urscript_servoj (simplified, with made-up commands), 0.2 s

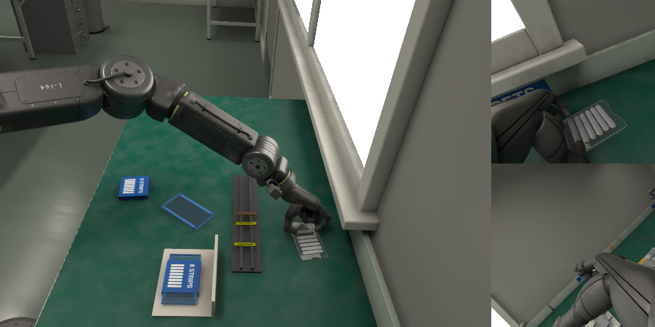R joints 45 43 -32 121 82 -37 74, 486 -30 322, -15 98 -10, 98 16 8, 81, tips 13 -10 103, 18 89 104, 3 90 105, -11 90 102, -24 88 86. L joints 86 92 -118 56 111 -22 29, 372 770 10, 31 -15 -94, -43 -90 0, 25, tips 13 -13 91, 13 -65 92, 5 -37 58, -8 -35 51, -18 -34 46. Torso joints 650. Base. Camera 740 303 630, -63 49 -61, 58 81 5
right: servoj([0.7940, 0.7429, -0.5508, 2.1048, 1.4350, -0.6495, 1.2916])
right: rq_move(0)
right: set_thumb([0.013, -0.010, 0.103])
right: set_index([0.018, 0.089, 0.104])
right: set_middle([0.003, 0.090, 0.105])
right: set_ring([-0.011, 0.090, 0.102])
right: set_little([-0.024, 0.088, 0.086])
left: servoj([1.4928, 1.6131, -2.0673, 0.9817, 1.9432, -0.3779, 0.5115])
left: rq_move(176)
left: set_thumb([0.013, -0.013, 0.091])
left: set_index([0.013, -0.065, 0.092])
left: set_middle([0.005, -0.037, 0.058])
left: set_ring([-0.008, -0.035, 0.051])
left: set_little([-0.018, -0.034, 0.046])
set_torso([0.650])
set_base([0.000, 0.000, 0.0000])

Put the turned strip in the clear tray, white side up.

left: servoj([1.4862, 1.6042, -2.0784, 0.9711, 1.9755, -0.3678, 0.4912])
left: rq_move(189)
left: set_thumb([0.013, -0.015, 0.090])
left: set_index([0.014, -0.063, 0.091])
left: set_middle([0.005, -0.037, 0.057])
left: set_little([-0.018, -0.033, 0.047])
set_base([0.000, 0.000, -0.0003])
